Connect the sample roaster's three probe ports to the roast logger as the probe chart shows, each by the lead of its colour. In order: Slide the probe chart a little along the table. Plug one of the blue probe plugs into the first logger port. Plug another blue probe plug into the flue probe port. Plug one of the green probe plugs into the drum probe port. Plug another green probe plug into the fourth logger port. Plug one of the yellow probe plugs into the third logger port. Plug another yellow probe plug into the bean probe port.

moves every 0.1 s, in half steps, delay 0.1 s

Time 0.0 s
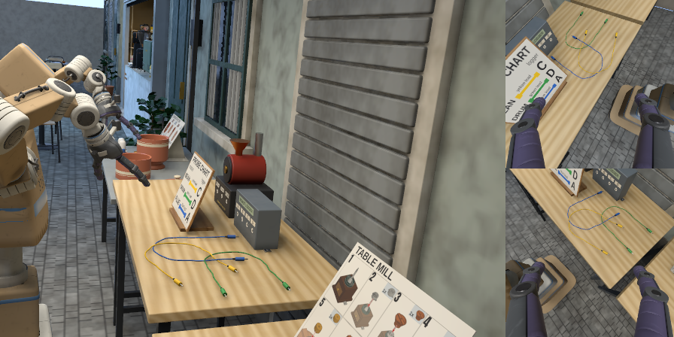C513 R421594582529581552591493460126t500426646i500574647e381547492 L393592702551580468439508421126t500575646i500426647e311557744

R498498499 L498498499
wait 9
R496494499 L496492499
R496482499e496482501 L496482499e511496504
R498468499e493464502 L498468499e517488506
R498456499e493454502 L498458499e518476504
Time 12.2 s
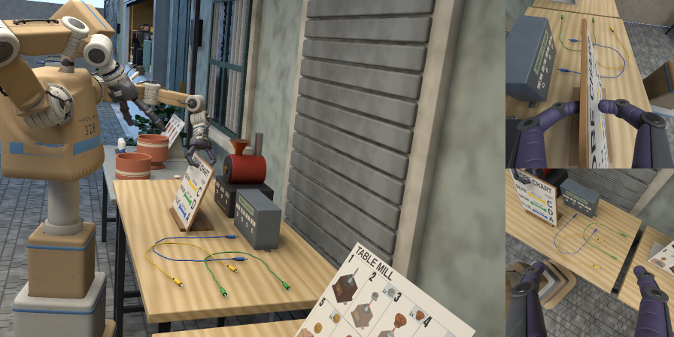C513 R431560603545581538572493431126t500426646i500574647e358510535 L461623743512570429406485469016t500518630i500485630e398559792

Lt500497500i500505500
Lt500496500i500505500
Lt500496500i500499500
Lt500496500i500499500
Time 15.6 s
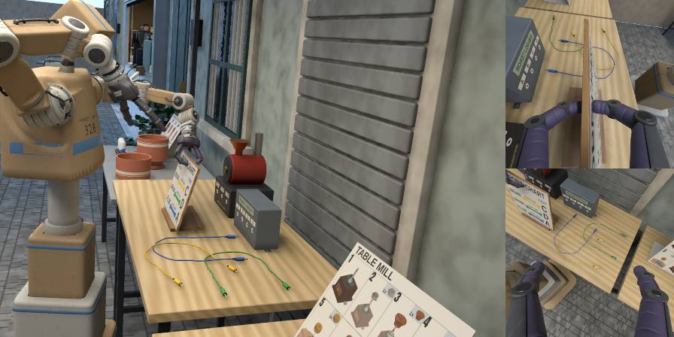C513 R431560603545581538572493431126t500426646i500574647e359510535 L451621739512570429406484469003t500509630i500489631e389560798

hold
hold
hold
L496502500t500491494i500514492
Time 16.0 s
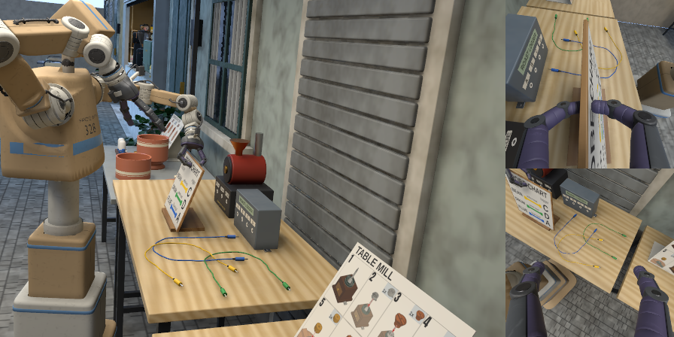C513 R431560603545581538572493431126t500426646i500574647e358510535 L453622740512570429406484469003t500509630i500489631e390560797

Lt500500499i500501500
Lt500502500i500498500
L496500498t500505500i500496500
L498496498t500511501i500491499
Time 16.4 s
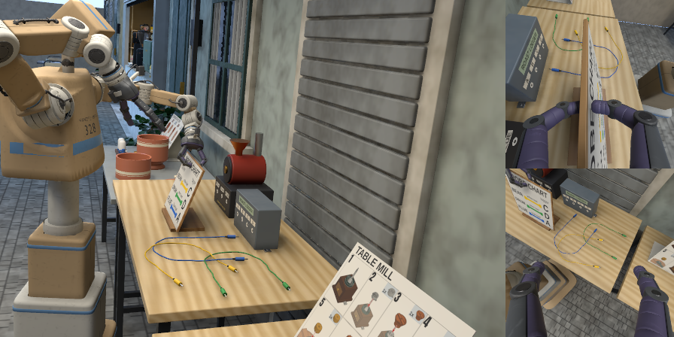C513 R431560603545581538572493431126t500426646i500574647e359510535 L453623740512570429406484468006t500510630i500487632e390560797

Lt500520501i500479498
L500492498t500518501i500483499
L500490500t500511501i500489500
L504480502i500498500
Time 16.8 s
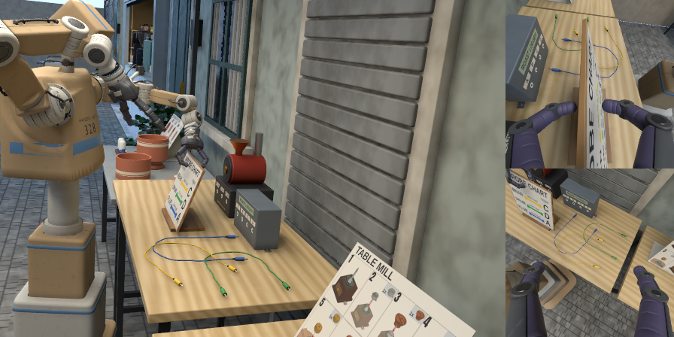C513 R431560603545581538572493431126t500426646i500574647e359510535 L453622740512570429406485469043t500530631i500470631e390560797

L508466502t500501500
L512446504502502500500t500500499
L512430506t500500498
L508418506504506500500
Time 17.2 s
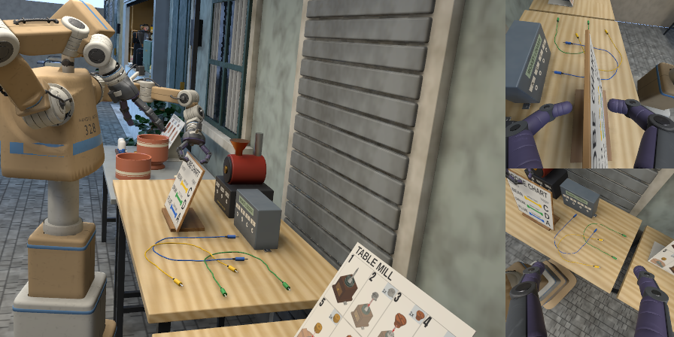C513 R431560603545581538572493431126t500426646i500574647e359510535 L455614741512570430406485469045t500531631i500469631e392556796

L502414504506508502500e523442483
L498428504508512502500e525434477
L494448506510516502500e529438471
L490474512514524502500e535444465
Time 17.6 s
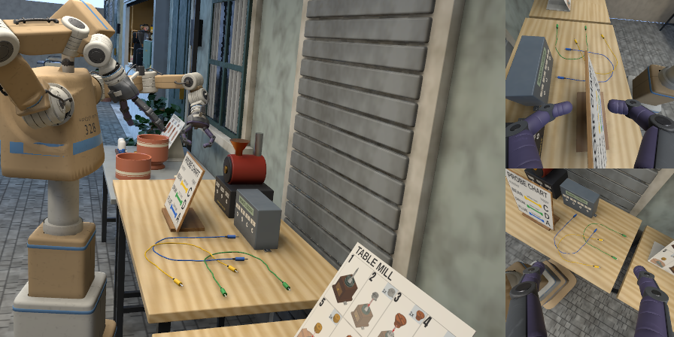C513 R431560603545581538572493431126t500426646i500574647e359510535 L456599743507573432404486475045t500531630i500469631e396544793

L491494516518530501500e541442455
L491514518522532499500e540444449
L491524518522532499500e534456453
L490524514518526497500e525470463
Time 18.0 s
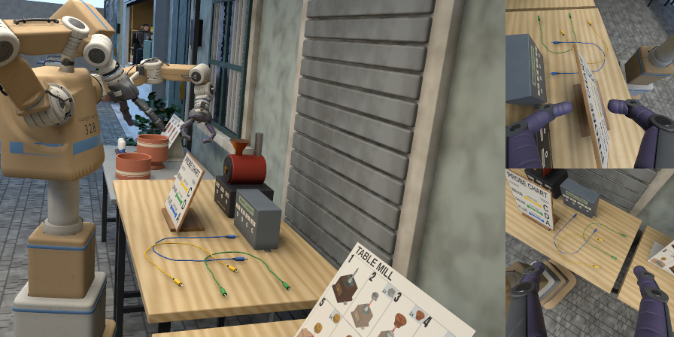C513 R431560603545581538572493431126t500426646i500574647e359510535 L454599746493581442401487494045t500531630i500469631e403533784

L492516510512518498500
L492508506
L496502502
L496500500502500500500
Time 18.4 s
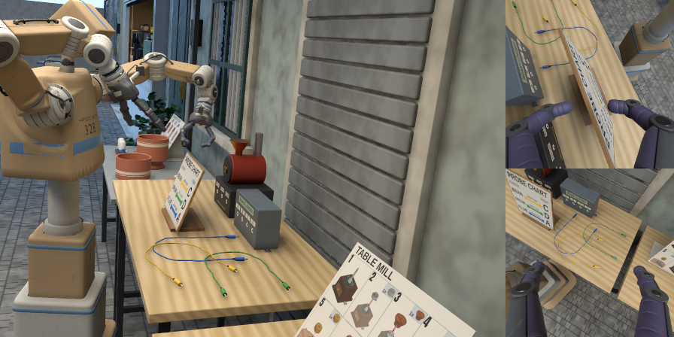C513 R431560603545581538572493431126t500426646i500574647e358510535 L453603749488585449401489503045t500531630i500469631e405531781

hold
L498498498
B500499499
B503492493
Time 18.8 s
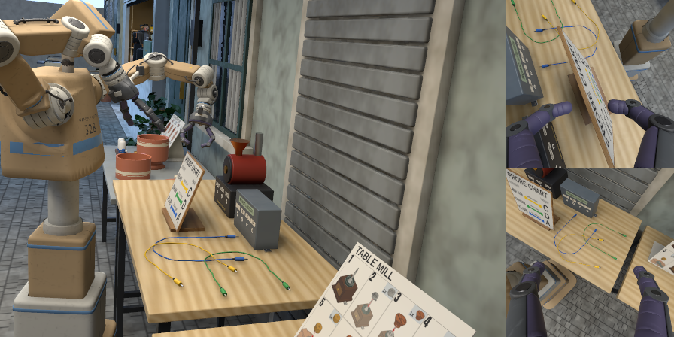C513 R431560603545581538572493431126t500426646i500574647e358510535 L453603749488586450401488503045t500531630i500469631e405531781

B508480480
L500496492 B513466467
B517455456
B520448450
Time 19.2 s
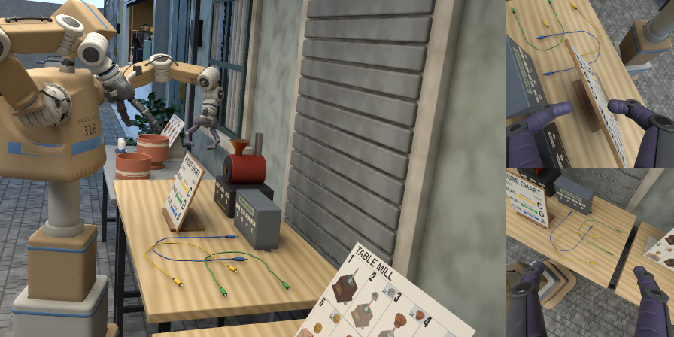C513 R431560589548581535566493426126t500426646i500574647e353511522 L463603732485585450401489510045t500531630i500469631e422531763

B521445447
B520446448
B517454455
B514464465
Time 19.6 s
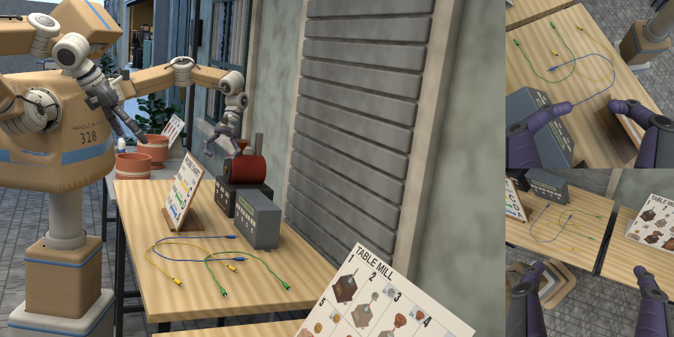C513 R428560554552581528555493417126t500426646i500574647e341510503 L482603692477586454404488525045t500531630i500469631e444531731

B509478478
hold
hold
hold
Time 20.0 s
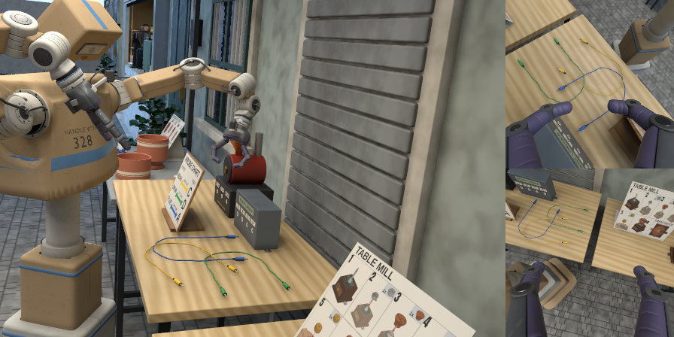C513 R425560543554581525550493414126t500426646i500574647e337510498 L487603677475586455405488530045t500531630i500469631e449531723

hold
hold
hold
hold
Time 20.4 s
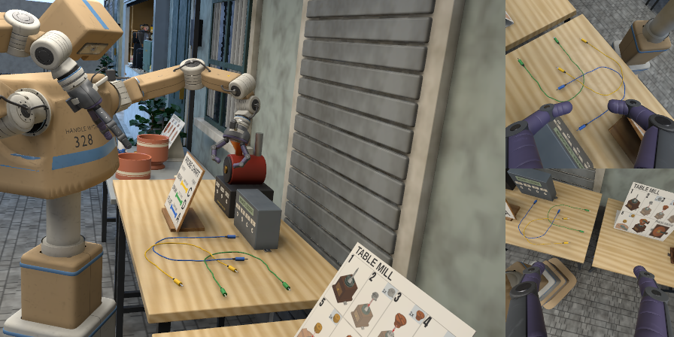C513 R426560544554581525550493414126t500426646i500574647e338510498 L487603678475586455405488530045t500531630i500469631e449531722

hold
hold
E513500
E539501
